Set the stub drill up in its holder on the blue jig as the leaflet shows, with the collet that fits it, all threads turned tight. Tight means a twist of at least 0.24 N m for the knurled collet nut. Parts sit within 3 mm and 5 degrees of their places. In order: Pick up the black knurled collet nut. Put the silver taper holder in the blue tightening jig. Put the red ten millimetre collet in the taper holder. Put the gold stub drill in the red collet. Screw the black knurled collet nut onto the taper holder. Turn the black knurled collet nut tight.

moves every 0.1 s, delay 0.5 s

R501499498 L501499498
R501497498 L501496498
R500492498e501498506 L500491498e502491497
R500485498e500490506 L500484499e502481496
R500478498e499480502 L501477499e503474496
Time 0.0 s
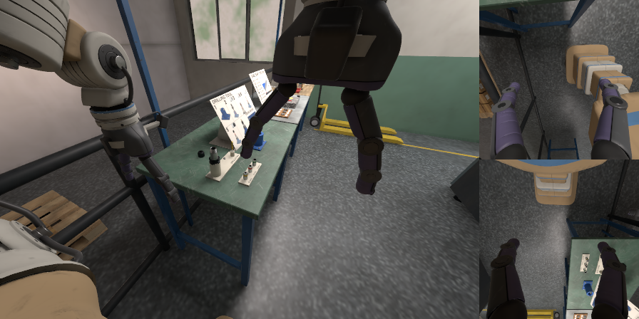C536 R522532289500600500411500546126t500426646i500574647e556487239 L453565311500600500589500454126t500575646i500426647e403487283 E527536

R501472498e499478500 L501472498e503472494
R501470498e500479501 L500471498e503473493
R501475498e500481502 L500474498e502476496
R500478498e499480501 L501477499e502477499
R501478498e498478499 L501478499e502477500
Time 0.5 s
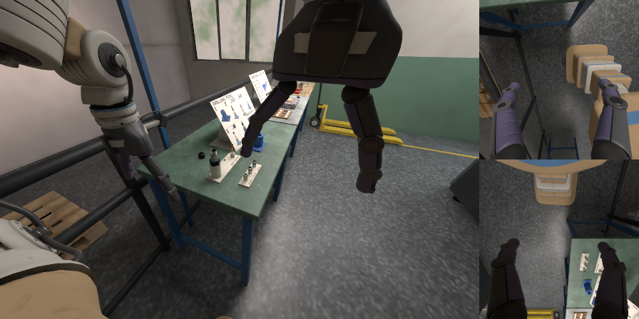C536 R522532289500600500411500546126t500426646i500574647e557488240 L453565312500600500589500455126t500575646i500426647e404486281 E527536

R501478498e499478499 L500478498e501477499
R501477498e499479501 L500477498e501477498
R500476498e499480502 L501476498e502476499
R500478498e499480502 L501477498e502477500
R501478498e499479501 L501477498e502477500
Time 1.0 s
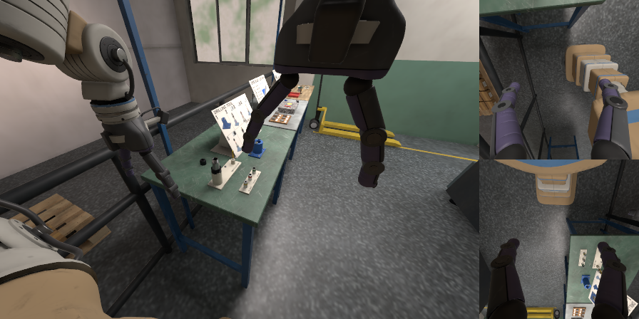C536 R522531290500600500411500546126t500426646i500574647e557489241 L453564313500600500589500454126t500575646i500426647e406485279 E527536

R501480498e499478499 L500479499e501478500
R501483498e498477498 L500483499e501478502
R501490498e498485499 L500490498e501485502
hold
L501498498
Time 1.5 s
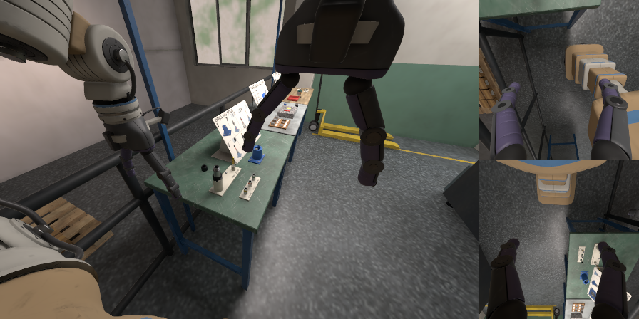C536 R522531291500600500411500546126t500426646i500574647e557488241 L454564313500600500589500454126t500575646i500426647e407484279 E527536

hold
hold
hold
B501501503
B503502512
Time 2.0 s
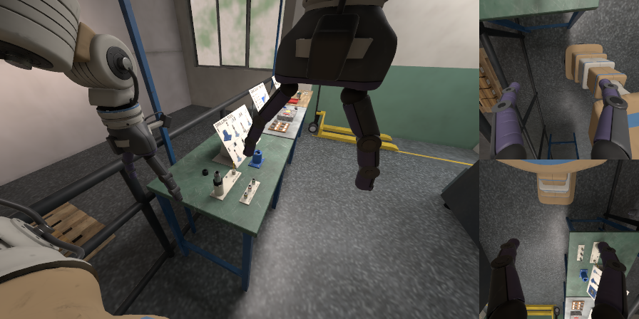C536 R523533291500600500411500546126t500426646i500574647e557487240 L454566313500600500589500454126t500575646i500426647e407483279 E527536

B506504525
B509507538
B513510549
B515512559
B517513568
B518515576
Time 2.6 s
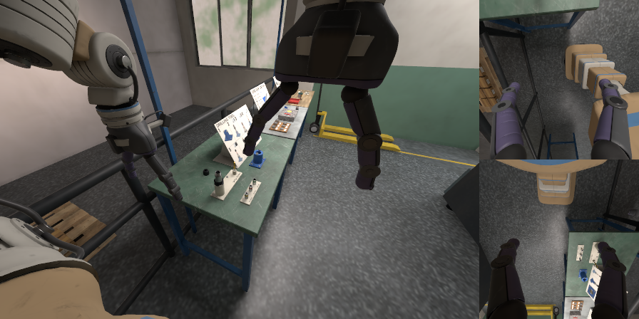C536 R523532291500600500411500546126t500426646i500574647e556487242 L454565313500600500589500454126t500575646i500426647e406483279 E527536

B519516578
B520516581
B520516582
B520516580
B519515575
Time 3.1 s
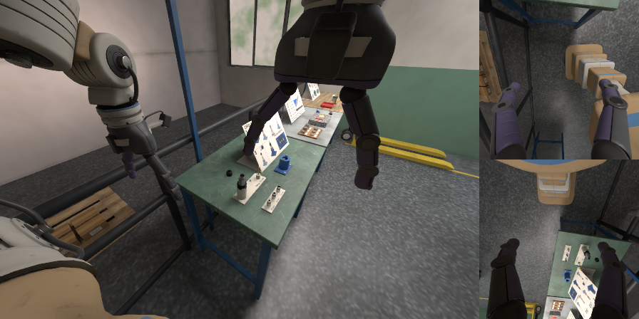C536 R522533291500600500411500546126t500426646i500574647e556487243 L454565313500600500589500455126t500575646i500426647e405484278 E527536

B518514571
B515512562
B513510552
B510508541
B507506528
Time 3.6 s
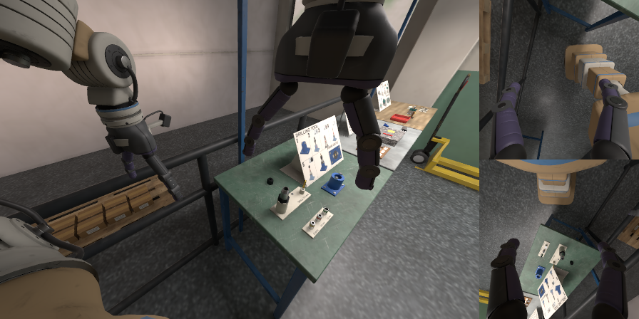C536 R523532291500600500411500546126t500426646i500574647e556487242 L454565313500600500589500454126t500575646i500426647e405483277 E527536

B504503515
B502501508
B504500513
B508499525
B512498538
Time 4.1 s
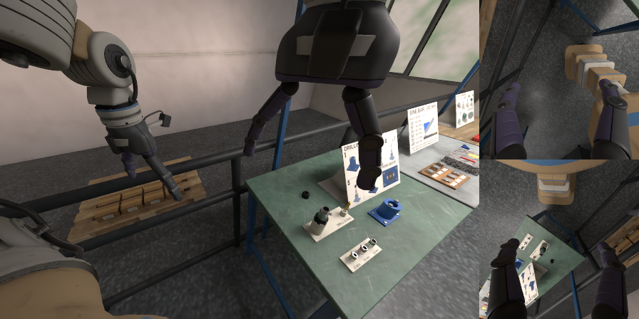C536 R523532290500600500411500546126t500426646i500574647e557487240 L454565313500600500589500454126t500575646i500426647e407483278 E528536

B515498549
B518499559
B521499568
B523498575
B524498579
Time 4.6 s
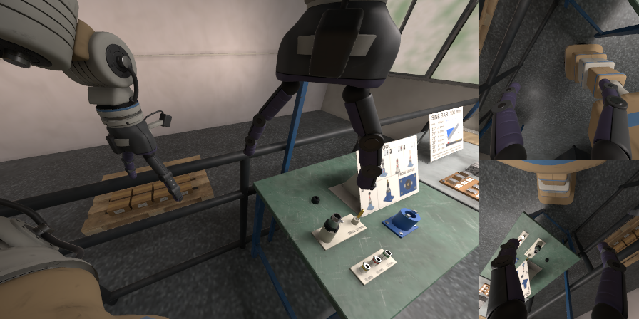C536 R523532291500600500411500546126t500426646i500574647e557487242 L454565313500600500589500454126t500575646i500426647e407483279 E527536

B524499580
B525499581
B524498577
B523498574
B520499566
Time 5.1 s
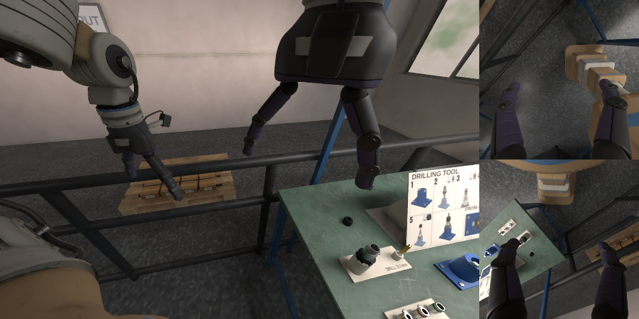C536 R523532291500600500411500546126t500426646i500574647e557487243 L454565313500600500589500455126t500575646i500426647e406483277 E527536

B517499556
B513499544
B510499533
B506499519
hold
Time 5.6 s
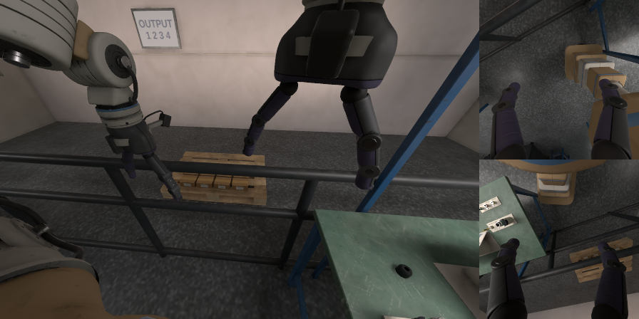C536 R523532291500600500411500546126t500426646i500574647e556487240 L454565313500600500589500454126t500575646i500426647e406483279 E527536

hold
hold
hold
hold
hold
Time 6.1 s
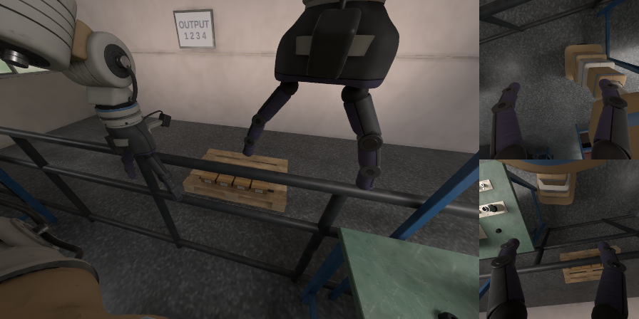C536 R523532291500600500411500546126t500426646i500574647e557487239 L454565313500600500589500454126t500575646i500426647e407483278 E527536

hold
hold
E496501
E478504
E449510
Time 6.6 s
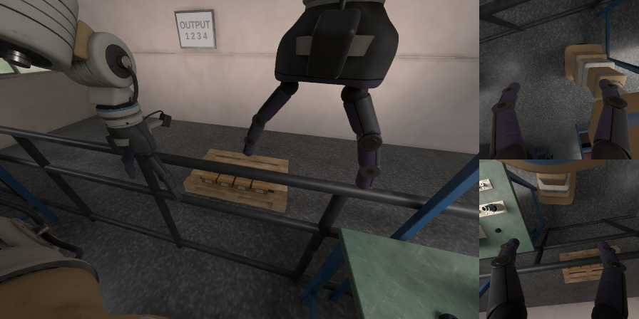C536 R523532291500600500411500546126t500426646i500574647e557487240 L454565313500600500589500454126t500575646i500426647e407483279 E527536

E414517
E383524
E358528
E346531
E343531
E355529
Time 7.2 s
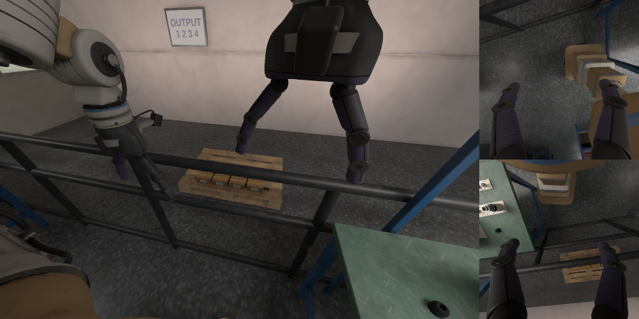C538 R512532293500600500405500531126t500426646i500574647e554486248 L441565305500600500595500469126t500575646i500426647e400483264 E519537

E375525
E406519
E442511
hold
hold
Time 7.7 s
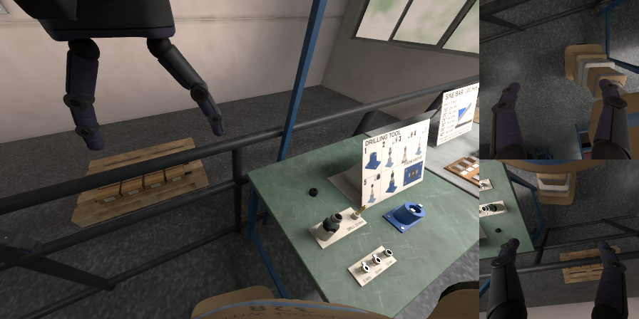C545 R468529285500600500407500464126t500426646i500574647e529483277 L406561249500600500593500536126t500575646i500426647e400480191 E479545

hold
hold
hold
hold
hold
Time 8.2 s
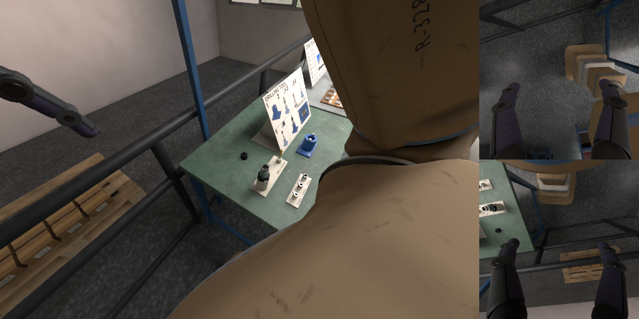C550 R448527268500600500428500430126t500426646i500574647e507482284 L405560209500600500572500570126t500575646i500426647e423478154 E456550

R502499500499503500500
R500498501495509500500
R497498502490518500500
R493497505485529500500
R488496510481539499500e507499525
R483495516476549498500
R478496526473558496500
R474500540471565493500
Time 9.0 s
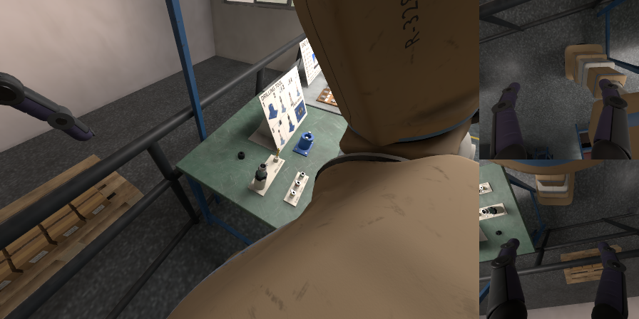C550 R447527267500600493420496440126t500426646i500574647e507482287 L405560209500600500571500570126t500575646i500426647e423478154 E456550

R472506556470571489500
R476516572470575485500
R485530587470578482500e524515548
R499546599472581478500e528520549
R519561604475580475500e529523546
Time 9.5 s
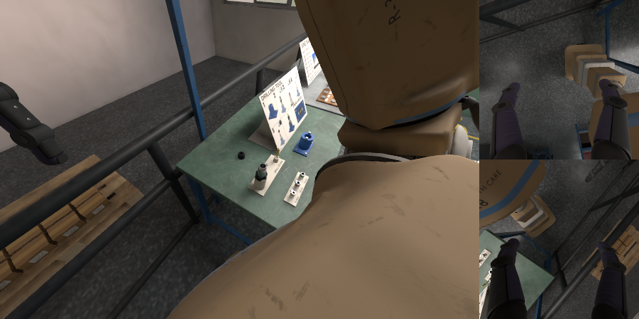C550 R436525277484589458404496528126t500426646i500574647e512483303 L405560209500600500571500570126t500575646i500426647e423478154 E456550

R540571602479577473500e529524540
R559578593483573471500e530526535
R577580581487568470500e529527531
R589576565491562470500e528526526
R593566548495554471500e525524520
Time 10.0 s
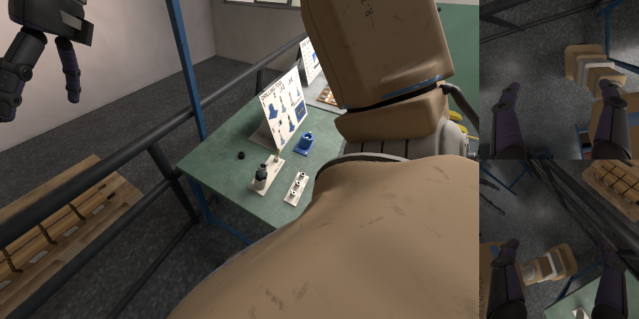C550 R429540316453578459498546589126t500425646i500574647e524492327 L405560208500600500571500570126t500575646i500426647e423478153 E456550

R593557535497547472500e522523516
R585544523499538475500e518520512
R572531514501529479500e514515508
R555520507502520484500e509511505
R534511503502512489500e503507503
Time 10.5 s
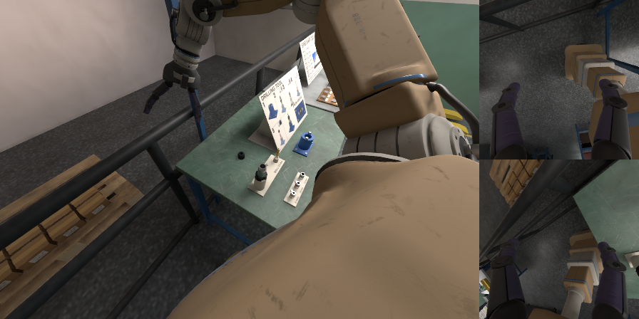C550 R467583360469595492595531504126t500425646i500574647e540505343 L405560208500600500571500570126t500575646i500426647e423478152 E456550

R516504500
R505500499500502498500
hold
hold
hold
